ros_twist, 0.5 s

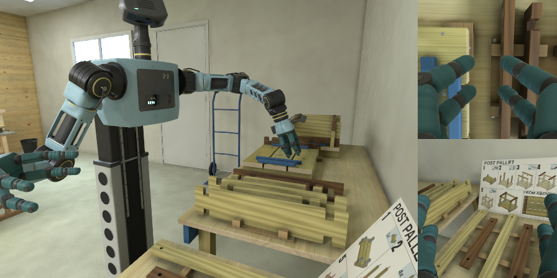R 293 -490 242, 87 49 -7, 48 -87 -12, 112, tips 19 -66 131, 19 66 131, -19 66 131, -19 -66 131. L 553 280 142, 38 3 -93, 8 -100 0, 25, tips 19 20 131, 19 -21 131, -19 -20 131, -19 21 131. Base. Camera 758 -715 399, -50 84 -20, 86 51 -1

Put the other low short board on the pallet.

right_twist: {linear: {x: 0.000, y: -0.002, z: -0.001}, angular: {x: 0.00, y: 0.00, z: 0.00}}
right_gripper: {position: 0.112}
right_thumb: {thumb_x: 0.000, thumb_y: 0.000, thumb_z: 0.000}
right_index: {index_x: 0.000, index_y: 0.000, index_z: 0.000}
right_middle: {middle_x: 0.000, middle_y: 0.000, middle_z: 0.000}
right_ring: {ring_x: 0.000, ring_y: 0.000, ring_z: 0.000}
left_twist: {linear: {x: -0.026, y: -0.124, z: -0.093}, angular: {x: -0.03, y: 0.42, z: 0.00}}
left_gripper: {position: 0.025}
left_thumb: {thumb_x: 0.000, thumb_y: 0.000, thumb_z: 0.000}
left_index: {index_x: 0.000, index_y: 0.000, index_z: 0.000}
left_middle: {middle_x: 0.000, middle_y: 0.000, middle_z: 0.000}
left_ring: {ring_x: 0.000, ring_y: 0.000, ring_z: 0.000}
cmd_vel: {linear: {x: 0.000, y: 0.000}, angular: {z: 0.000}}
